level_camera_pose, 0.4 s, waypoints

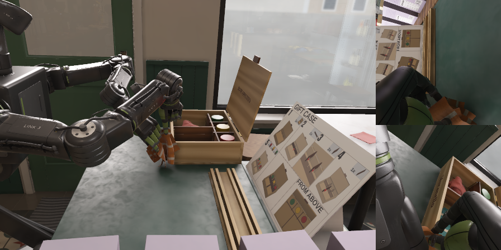R -62 398 910, 0 100 0, 2 0 100, 0, tips 14 37 125, 17 51 125, 6 45 63, -10 43 56, -22 42 51. L -107 449 876, 39 86 32, -64 0 76, 17, tips 15 -24 124, 15 -69 125, 7 -43 75, -10 -41 66, -22 -39 59. Base. Camera 1347, 1 38 92, 100 -4 0
R484599477500600500502500600000t500500500i500500500m500500500r500500500l500500500 L473612469539586532436500576017t500500500i500500500m500500500r500500500l500500500 B500500500

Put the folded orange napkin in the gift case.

R484599478500600500502500600001t503521492i503482492l501498502 L473612469539586532435500576008t500494500i500508500r500500499
